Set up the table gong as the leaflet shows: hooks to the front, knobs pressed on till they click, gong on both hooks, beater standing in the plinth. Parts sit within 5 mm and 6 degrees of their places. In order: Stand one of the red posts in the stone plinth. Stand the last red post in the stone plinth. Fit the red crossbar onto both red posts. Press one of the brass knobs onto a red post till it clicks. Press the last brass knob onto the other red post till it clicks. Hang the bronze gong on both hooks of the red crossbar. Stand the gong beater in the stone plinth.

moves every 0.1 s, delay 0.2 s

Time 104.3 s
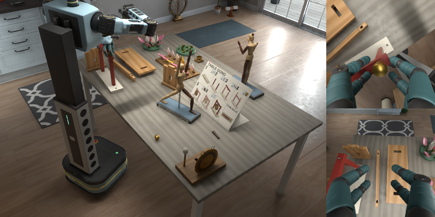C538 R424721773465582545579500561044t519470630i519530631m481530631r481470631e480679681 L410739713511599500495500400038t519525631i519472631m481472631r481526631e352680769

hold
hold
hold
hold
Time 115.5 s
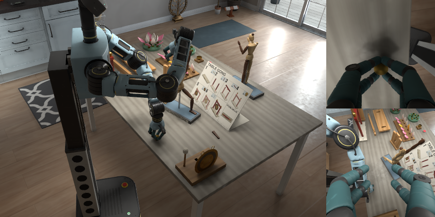C538 R515681598479578559594500535044t519470630i519530631m481530631r481470631e505665497 L495806574500600501411500455000t519507630i519495630m481491630r481510630e464704626

Lt499493497i500511495m500510496r500490496
hold
hold
L499487500
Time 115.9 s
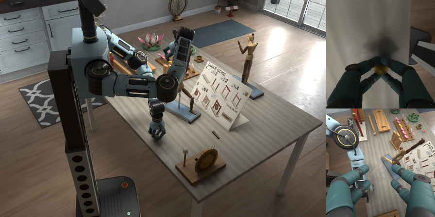C538 R515681598479578559594500535044t519470630i519530631m481530631r481470631e505665497 L495806574500600501411500455000t519506630i519494630m481493629r481508630e464704626

L500474501
L504463507500496500500
L509460512500492500500t499492497i500513494m500511495r500489495
L511469515500490500500t499491496i500514493m500512494r500487494
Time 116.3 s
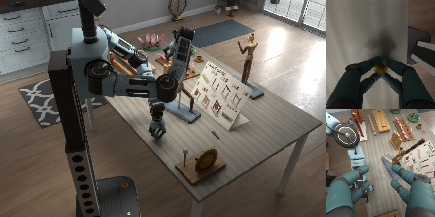C538 R515681598479578559594500535044t519470630i519530631m481530631r481470631e505665497 L495802574500600501411500455000t519506630i519494630m481493630r481509630e465702628

L510481514500491500500t499489495i500516491m500514492r500485492
L506491510500494500500i500517491m500515492r500484492
hold
hold
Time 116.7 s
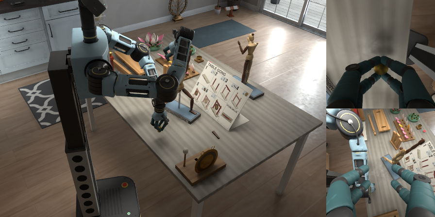C538 R515682598479578559594500535044t519470630i519530631m481530631r481470631e505665497 L499791578500600500416500446000t519506630i519494630m481494630r481508630e467697636

hold
B500501501
B497505508
B490513521
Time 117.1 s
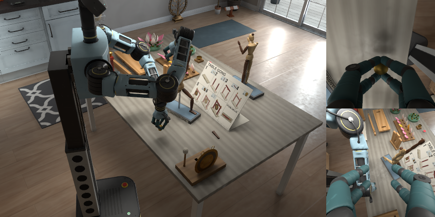C538 R515681598479578559594500535044t519470630i519530631m481530631r481470631e505665497 L499791580500600500417500444000t519506630i519494630m481494629r481507629e467696637

B483523535
B477532548
B472539559
L496499503 B468543567
